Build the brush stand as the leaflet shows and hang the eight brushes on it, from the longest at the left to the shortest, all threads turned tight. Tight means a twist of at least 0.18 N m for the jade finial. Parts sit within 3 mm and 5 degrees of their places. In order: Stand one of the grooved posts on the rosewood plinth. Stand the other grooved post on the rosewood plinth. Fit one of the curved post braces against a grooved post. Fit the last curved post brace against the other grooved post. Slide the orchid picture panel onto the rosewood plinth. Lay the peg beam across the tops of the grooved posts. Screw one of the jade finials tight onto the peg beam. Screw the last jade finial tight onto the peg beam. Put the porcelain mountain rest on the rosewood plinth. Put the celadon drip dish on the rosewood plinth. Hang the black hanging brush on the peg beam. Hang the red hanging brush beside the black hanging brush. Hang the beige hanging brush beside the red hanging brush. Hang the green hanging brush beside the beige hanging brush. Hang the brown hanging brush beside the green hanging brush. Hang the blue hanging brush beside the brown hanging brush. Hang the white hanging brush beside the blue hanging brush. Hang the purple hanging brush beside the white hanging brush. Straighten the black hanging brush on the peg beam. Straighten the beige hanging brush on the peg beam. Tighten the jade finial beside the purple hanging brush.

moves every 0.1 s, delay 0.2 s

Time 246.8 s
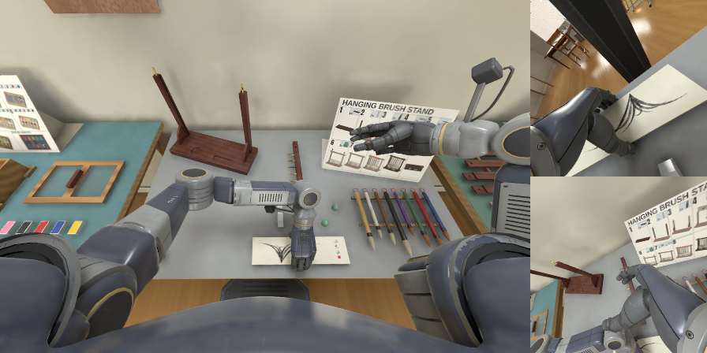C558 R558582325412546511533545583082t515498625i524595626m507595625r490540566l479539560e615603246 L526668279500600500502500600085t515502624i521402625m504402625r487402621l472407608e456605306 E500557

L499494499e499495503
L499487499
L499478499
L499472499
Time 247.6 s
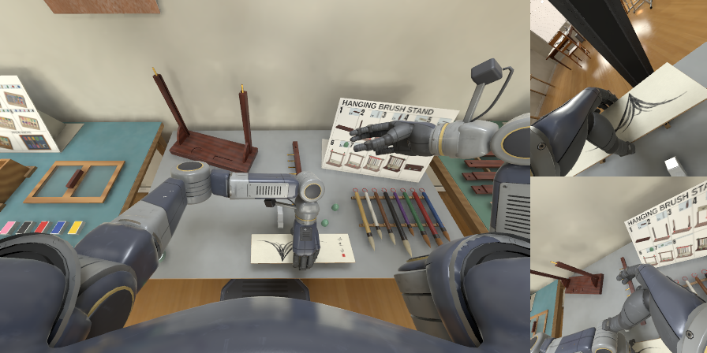C558 R558582325412546511533545583082t515498625i524595626m507595625r490540566l479539560e615603246 L526654279500600500502500600085t515502624i521402625m504402626r487402622l472407608e455600309 E500557

L499499499
hold
L499498499e500496503
L499491499t499486501r501502500
L500483500
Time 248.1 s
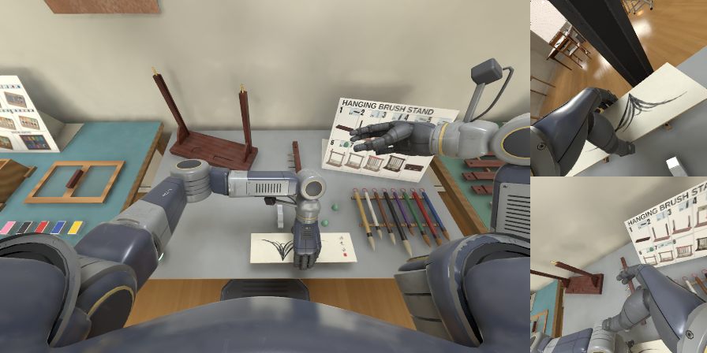C558 R558582325412546511533545583082t515498625i524595626m507595625r490540566l479539560e615603246 L526653279500600500502500600085t515502624i521402625m504402626r487402622l472407608e455600310 E500557

L500476499
L499473499
L499475499
L498479499
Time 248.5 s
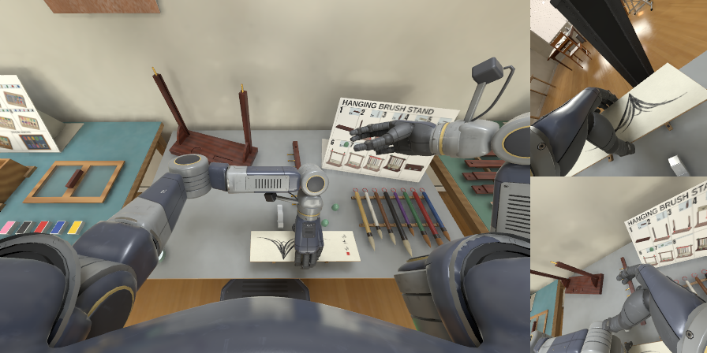C558 R558582325412546511533545583082t515498625i524595626m507595625r490540566l479539560e615603246 L526645279500600500502500600085t515502624i521402625m504402626r488402621l472407608e455596312 E500557

L499488499
Le500495502
hold
hold
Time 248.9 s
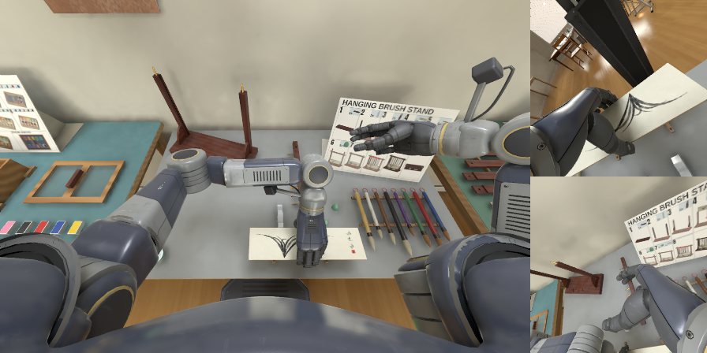C558 R558582325412546511533545583082t515498625i524595626m507595625r490540566l479539560e615603246 L526638279500600500502500600085t515502624i521402625m504402626r488402621l472407608e455594313 E500557

hold
hold
B502501505
B508506518
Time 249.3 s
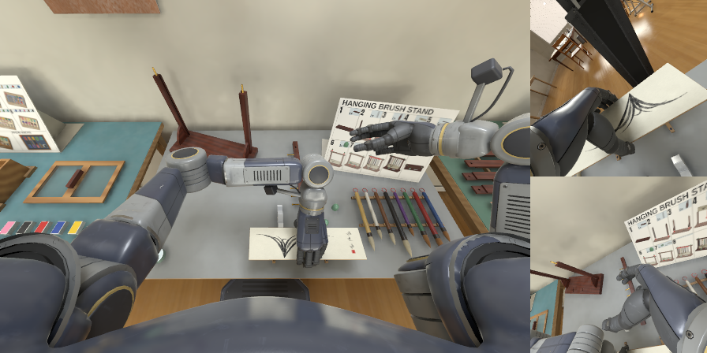C558 R558582325412546511533545583082t515498625i524595626m507595625r490540566l479539560e615603246 L526638279500600500502500600085t515502624i521402625m504402626r488402621l472407608e455593313 E500557

B516512535
B522517550
B525520559
B526521560
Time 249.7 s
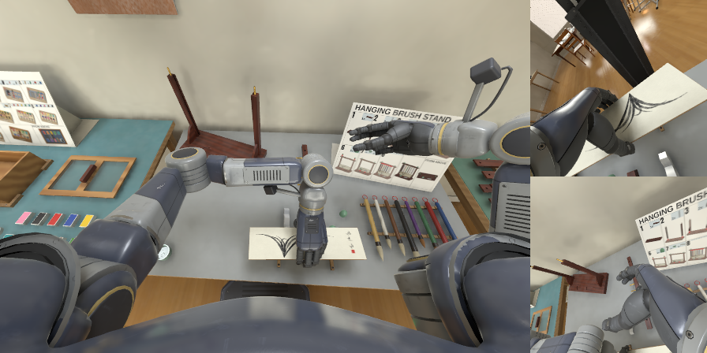C558 R557582326411545511533545583082t515498625i524595626m507595625r490540566l479539560e615603244 L525638280500600500502500600085t515502624i521402625m504402626r488402621l472407608e456593314 E500557

B523518554
B517513541
B509507523
hold
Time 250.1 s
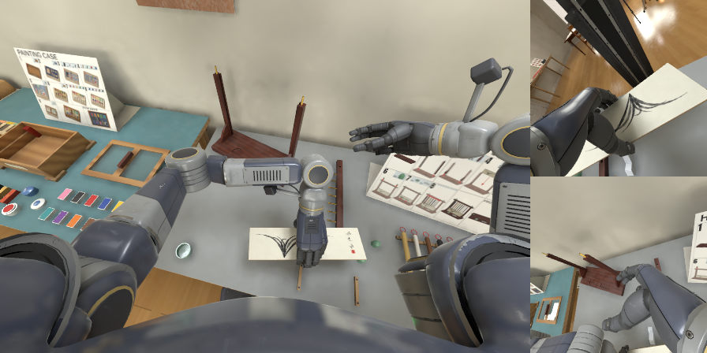C558 R558583325412546510533545583082t515498625i524595626m507595625r490540566l479539560e617603242 L526638278500600499502501600085t515502624i521402625m504402626r488402621l472407608e458593312 E500557

Lt500487501m501503500r500503501
hold
hold
hold
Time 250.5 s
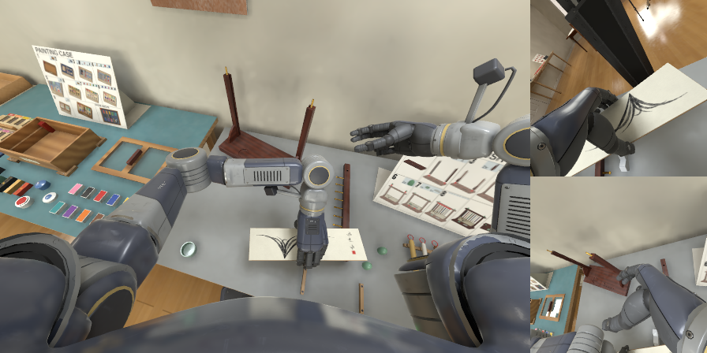C558 R558582325412545511533545583082t515498625i524595626m507595625r490540566l479539560e615603246 L526638279500600500502500600085t515502624i521402625m504402626r488402622l472407608e455593314 E500557

Lm500503500r500502500
hold
hold
L493493508504501499500
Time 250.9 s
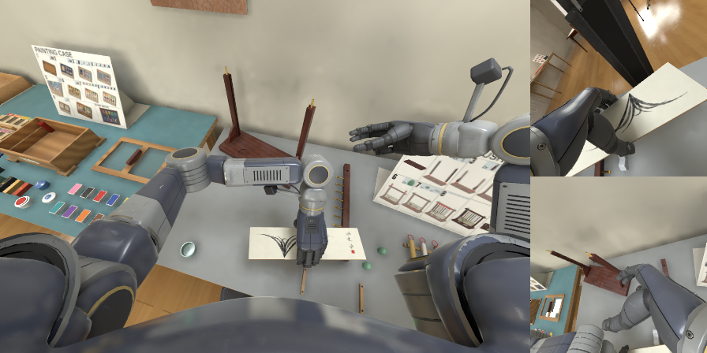C558 R558582325412546510533545583082t515498625i524595626m507595625r490540566l479539560e615603246 L526638279500600500502500600085t515502624i521402625m504403626r488402622l472407608e455593313 E500557

L485486519509503497500
L479481527512504496500
L477479531514504495500
L475476534516505495500e473478507
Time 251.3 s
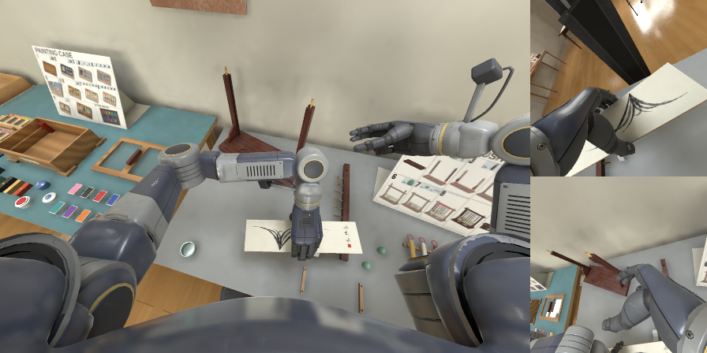C558 R558582325412545511533545583082t515498625i524595626m507595625r490540566l479539560e615603246 L521633287504599511505489599085t515502624i521402625m504403626r488402622l472407608e450589315 E500557

L474475536517505495500e471475506
L472476536517505495500e468478502
L471476535516505495500t501487501e467480499
L471476535516505495500
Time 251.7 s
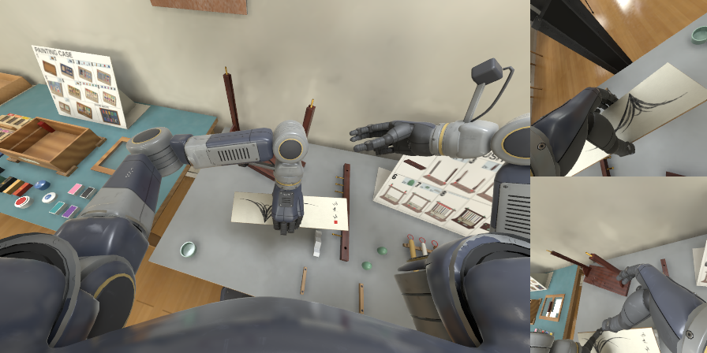C558 R558582325412545511533545583082t515498625i524595626m507595625r490540566l479539560e615603246 L512624302513594531510468594085t515502624i521402625m504403626r488402622l472407608e440582318 E500557

L470477535516505496500
L469477535516505496500
L470478535516505495500
L471478535516505495500e464490484
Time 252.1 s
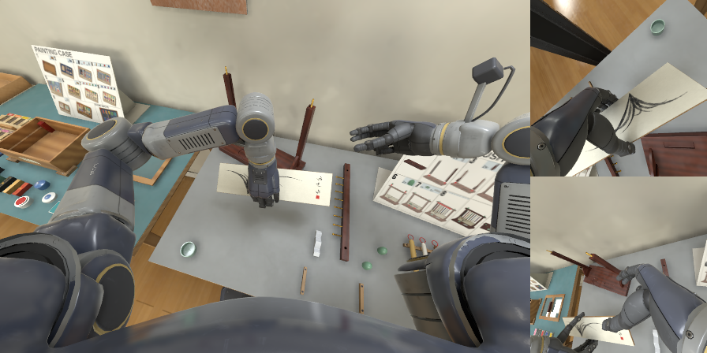C558 R558582325412546511533545583082t515498625i524595626m507595625r490540566l479539560e615603246 L498612321524581553514443581085t516502624i521402625m504403626r488402622l472407608e421573315 E500557

L472477536516505495500e466491482
L473476536516505495500e470495481
L475477536516505495500e474499481
L478477537517505495500e478502482
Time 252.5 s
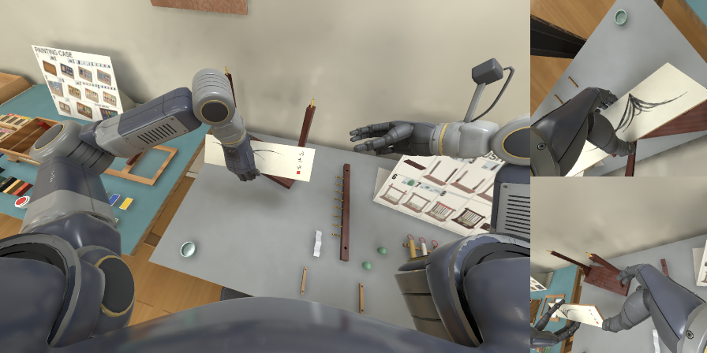C558 R558583325412546511533545583082t515498625i524595626m507595625r490540566l479539560e615603246 L487602338535564569514424563085t516502624i521402625m504403626r488402622l472407608e406570307 E500557

L481477538517505495500e480503483
L488477538517505494500
L496477538517505494500
L506477538517505495500
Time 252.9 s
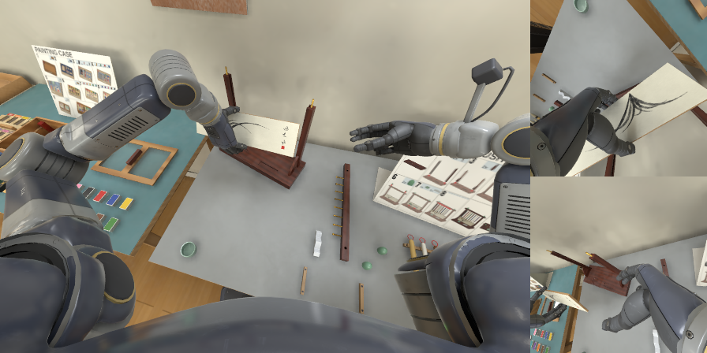C558 R558582325412546511533545583082t515498625i524595626m507595625r490540566l479539560e616603246 L480592353544545578512411544085t516502624i521402625m504403625r488402622l472407608e399571301 E500557

L513477539517505495500
L518477538517505495500
L520478537516505495500e512503510
L520482534514505495500e514502511
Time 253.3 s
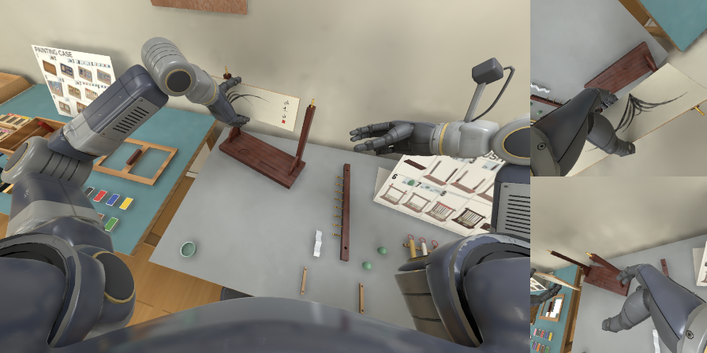C558 R558582325412546511533545583082t515498625i524595626m507595625r490540566l479539560e616603246 L484581371553520582507402520085t516502624i521402625m504403625r488402622l472407608e399573301 E500557

L519487531512504496500e515503511
L516493525508502497500
L514498520505501498500
L511501514
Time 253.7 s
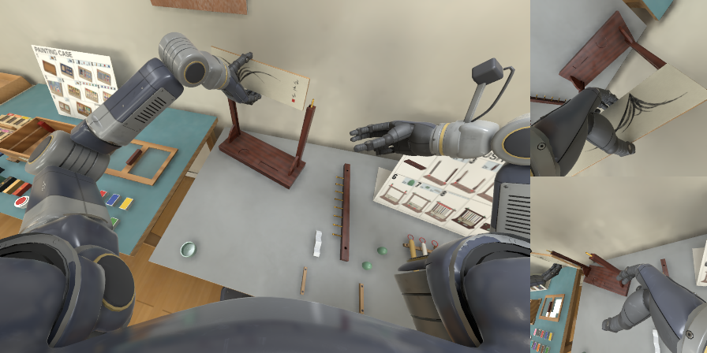C558 R558582325412546511533545583082t515498625i524595626m507595625r490540566l479539560e616603245 L493573387559500581501400499085t516502624i521402625m504403625r488402622l472407608e406574307 E500557

L508502509
L504501504
hold
hold
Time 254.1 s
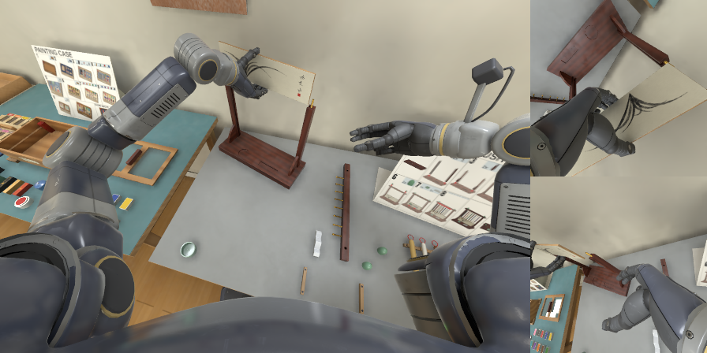C558 R558582325412546511533545583082t515498625i524595626m507595625r490540566l479539560e615603245 L497574392560498580500400497085t516502624i521402625m504403625r488402622l472407608e410574309 E500557

hold
hold
hold
L499499498
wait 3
L500501500
L502503502
L503505504499500500500
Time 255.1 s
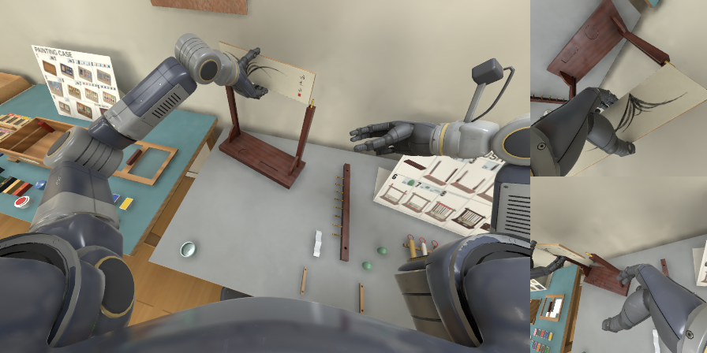C558 R558582325412546511533545583082t515498625i524595626m507595625r490540566l479539560e615603245 L497574392560498580500400497085t516502624i521402625m504403625r488402622l472407608e410575309 E500557

L503506505499499500500
L503505504
L502504502
hold
